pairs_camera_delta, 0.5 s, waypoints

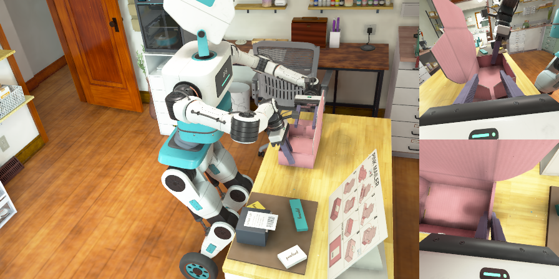R 334 82 1630, 44 79 43, -33 59 -74, 10. L 415 -64 1749, -28 75 -60, -94 -9 33, 64. Base. Camera 1846, -11 -81 -57

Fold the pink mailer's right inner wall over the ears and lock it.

R: position x=+4 y=+12 z=+10 rotation rx=+2.4 ry=-1.3 rz=-1.1 grip=-2 | L: position x=+0 y=+9 z=+8 rotation rx=+1.2 ry=-0.1 rz=+0.2 grip=+2 | base forward=+0 left=+0 turn_left=+0.0
